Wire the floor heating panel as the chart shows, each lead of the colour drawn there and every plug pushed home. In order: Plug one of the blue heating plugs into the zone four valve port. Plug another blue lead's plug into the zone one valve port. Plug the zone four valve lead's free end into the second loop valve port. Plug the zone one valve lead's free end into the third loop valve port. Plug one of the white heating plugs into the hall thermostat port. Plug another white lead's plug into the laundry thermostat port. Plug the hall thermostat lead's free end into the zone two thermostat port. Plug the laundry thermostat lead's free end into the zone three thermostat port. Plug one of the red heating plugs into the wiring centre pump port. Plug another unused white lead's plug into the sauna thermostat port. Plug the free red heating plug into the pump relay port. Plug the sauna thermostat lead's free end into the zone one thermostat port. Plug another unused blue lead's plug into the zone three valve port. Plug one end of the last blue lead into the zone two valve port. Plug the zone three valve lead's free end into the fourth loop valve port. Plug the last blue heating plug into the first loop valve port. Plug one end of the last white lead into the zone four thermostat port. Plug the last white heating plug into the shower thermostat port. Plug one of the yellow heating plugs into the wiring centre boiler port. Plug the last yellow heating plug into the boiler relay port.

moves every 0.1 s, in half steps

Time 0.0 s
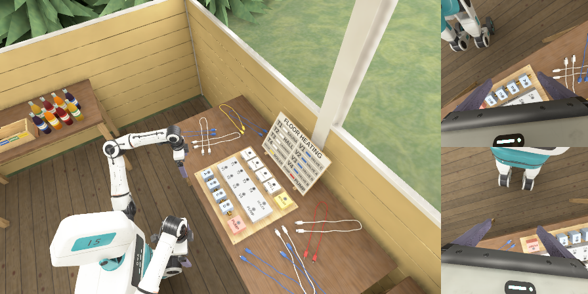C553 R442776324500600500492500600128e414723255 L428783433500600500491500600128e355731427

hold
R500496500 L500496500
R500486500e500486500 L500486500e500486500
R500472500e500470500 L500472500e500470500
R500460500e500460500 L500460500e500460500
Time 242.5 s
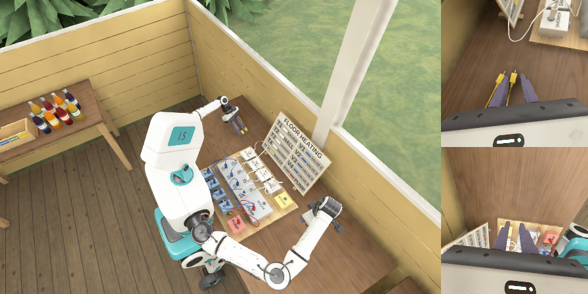C553 R572787356489597522412501453027e529743290 L509842534544582464437500422033e424780507

hold
L501502498500502500467
hold
hold
hold
hold
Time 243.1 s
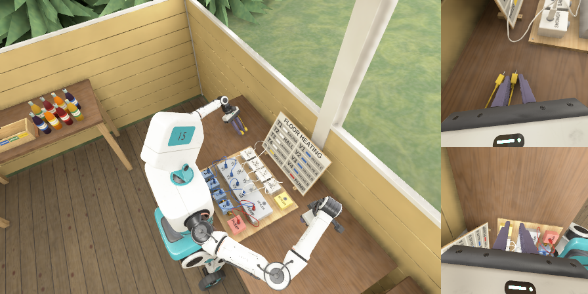C553 R572787356489597522412501453027e529743290 L509842533544582463436500423015e425780507

L500502500500498500500
hold
hold
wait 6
L501494502
L500482500500502500500
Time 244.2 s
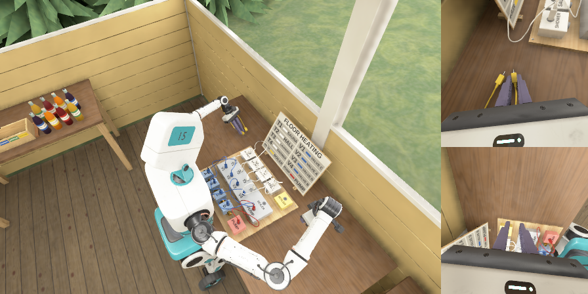C553 R572787356489597522412501453027e529743290 L509842533544582464437500423015e424780507

L499462496503506497500
L497444488504512493500
L492426477507522488500
L492412469512532482500
L489402457517542477500
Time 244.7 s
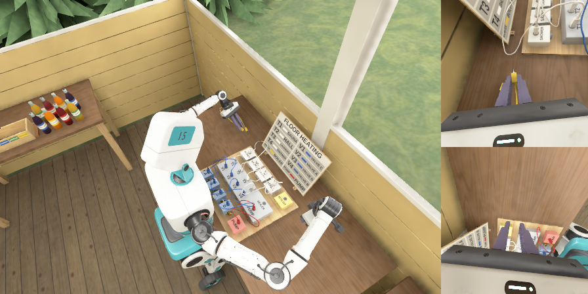C553 R572787356489597522412501453027e529743290 L508825529545581462425511434015e417777509

L487396450519550470500e460476512
L486396446521554468500e466474511
L487396441523554467500
L490406437524552467500
L495418431524552465500
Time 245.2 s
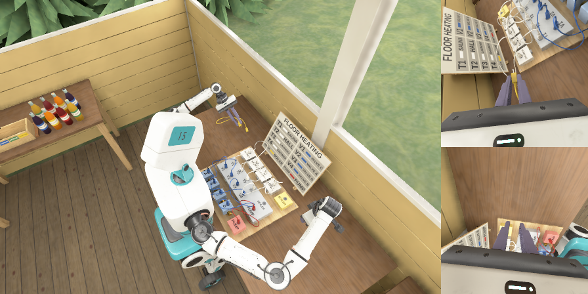C553 R572787356489597522412500453027e529743290 L505797513549576457413546483015e408771512

L502440421523550467500
L510460411521546470500
L518484400521542470500
L523502391521542470500
L529512387521540470500
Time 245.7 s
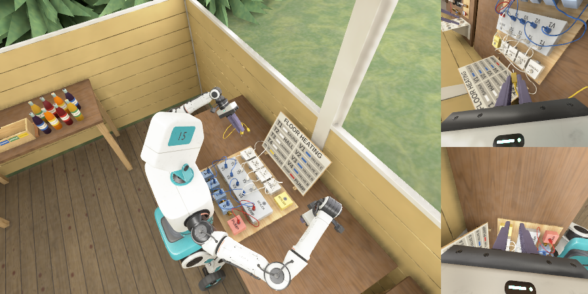C553 R572787356489597522412501453027e529743290 L508788487551571452433568531015e407774511

L530516385521538470500
L530518385521538470500
L528516385521538470500
L528516385523538469500e544526485
L530516385523536469500
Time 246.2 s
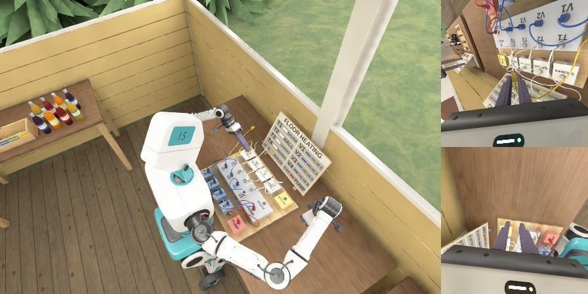C553 R572787356489597522412501453027e529743290 L516793455552568448472571565015e417782507

L530516385523536469500
L530516385523536467500
L528516385523534467500
L528516385523534467500
L528516385524534467500
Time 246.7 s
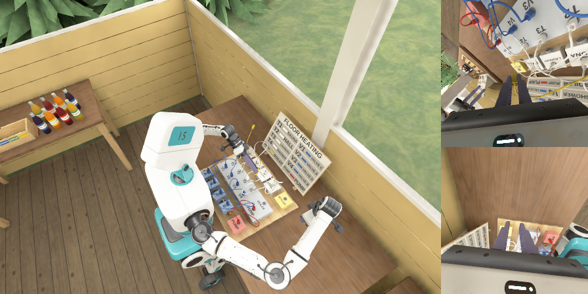C553 R572787356489597522412501453027e529743290 L525797423554564445518555581015e435790498

L527518390524534467500
L525520405526536464500
L519526423525536462500
L515534445524534465500
L509542463524532467500
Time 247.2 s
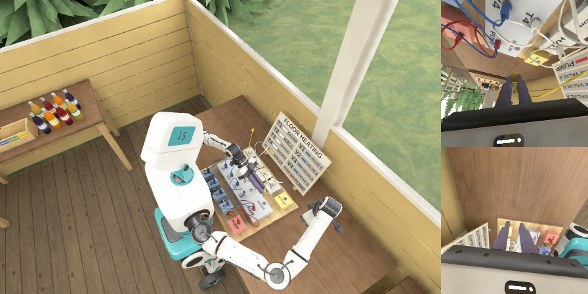C553 R572787356489597522412501453027e529743290 L531804398555560442559522578015e447794488

L505548480520526472500
L503552495515520478500
L501548502509512485500
L499542502504506493500
L498530501
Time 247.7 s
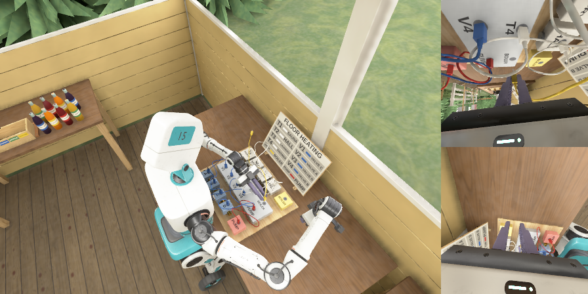C553 R572787356489597522412501453027e529743290 L532817396556557440573500568015e443798488

L500518500
L500508500
L500504500
hold
hold
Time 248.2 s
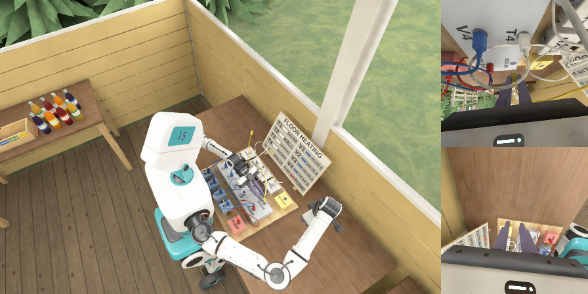C553 R572787356489597522412501453027e529743290 L532820396556557440573500568015e442799488

hold
L501504502
L502512501
L502520501
L502522499
L502518499
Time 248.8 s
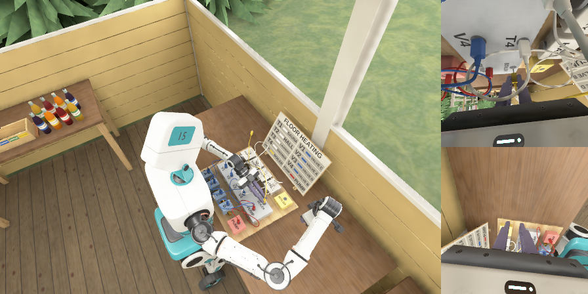C553 R572787356489597522412501453027e529743290 L532824396556557440573500568015e441800487

L500514500
L500510500
L500510500
hold
hold
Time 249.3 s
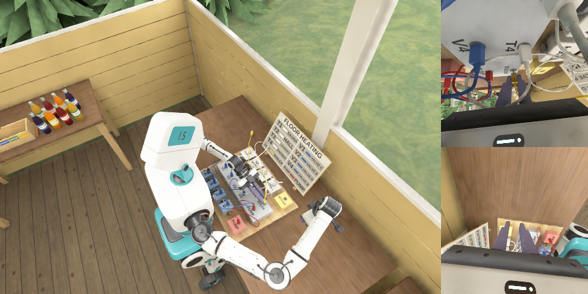C553 R572787356489597522412501453027e529743290 L532825396556556439573500568015e440800487

L500510500
L500514500
L500518500
L500522500
L500524500
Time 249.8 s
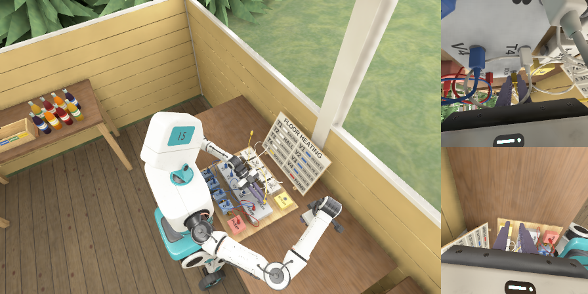C553 R572786356489597522412501453027e529743290 L532827396557555439573500568015e439801487

L500528500
L500530500
L500532500
hold
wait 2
L500512500
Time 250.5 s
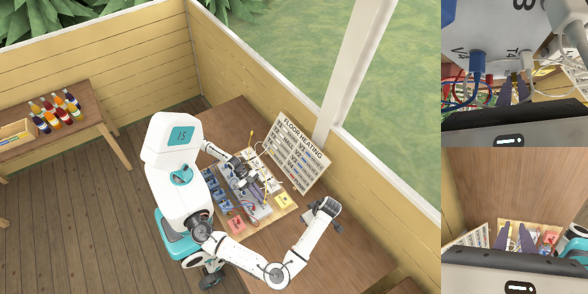C553 R572786356489597522412501453027e529743290 L532828396557555439573500568015e439802487

L500502500503500505515
L500498500503500503500
hold
hold
L500498500
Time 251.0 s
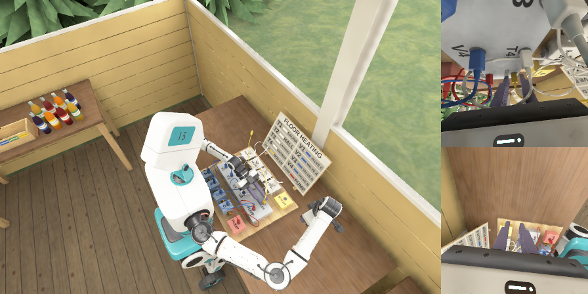C553 R572787356489597522412501453027e529743290 L532828396556557440573500568030e440801487

L495492505
L490482511
L484462519
L476442527
L471422532
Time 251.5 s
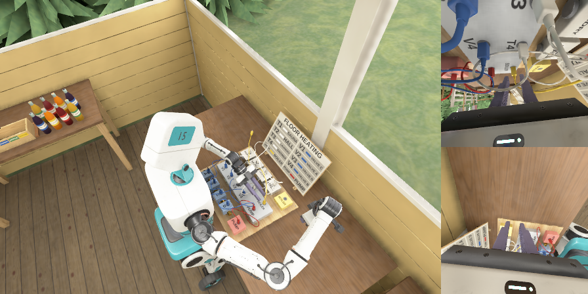C553 R572787356489597522412501453027e529743290 L529819400556557440573500568030e438798491

L470408537e495446543
L469412549505502503500e491438546
L467424564508502506500
L466446583512504507500
L464468600515506509500
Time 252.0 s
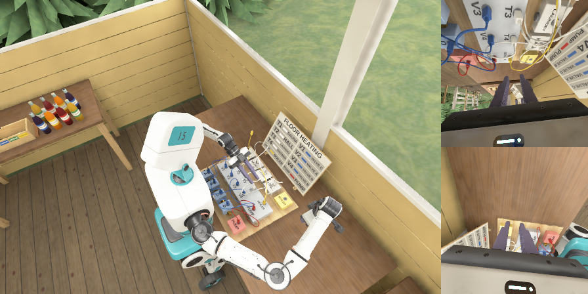C553 R572787356489597522412501453027e529743290 L520798416553562443574498567030e432782503

L464480610518506512500
L464486617520508513500
L463488621520508513500
L463490621518508514500
L461490622518508514500
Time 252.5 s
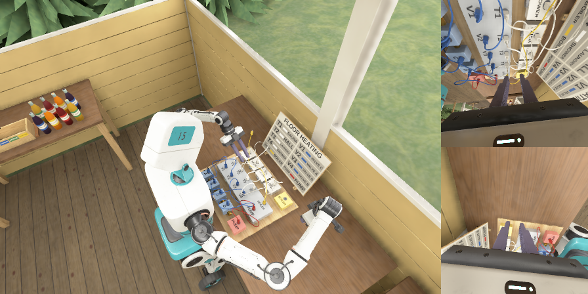C553 R572787356489597522412501453027e529743290 L509793448542577452579496562030e418770511

L461490622520508513500
L463488621520508513500
L463490621518508514500
L464490623518508514500
L464490623520508513500
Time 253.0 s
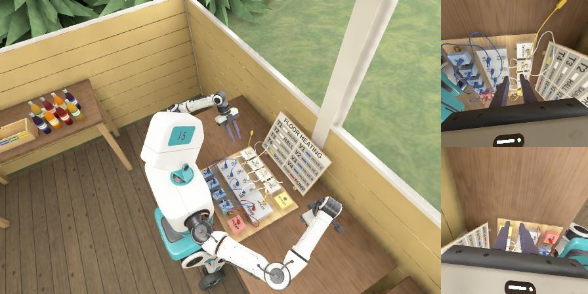C553 R572787356489597522412501453027e529743290 L498790481528588463584496554030e412763513

L461490622520508515500e501470504
L463492619519508516500
L466492608516506512500
L472494592513506511500e502472501
L480496567511504510500e502468501
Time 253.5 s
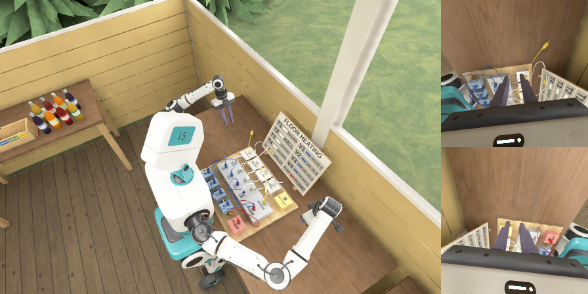C553 R572787356489597522412501453027e529743290 L488787511515596475588499548030e412755514

L488498542508502506500e502476501
L495500520505502503500e501484502
L498500509e498492501
hold
hold
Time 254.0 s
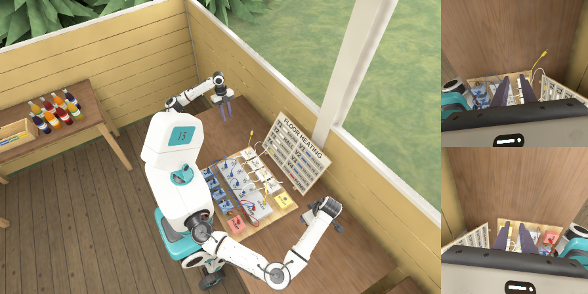C553 R572787356489597522412501453027e529743290 L486786516512597478589500546030e412752514

hold
L508508498508504498497
L516518498516508498500
L528530497526514495500
L542542495538522494500
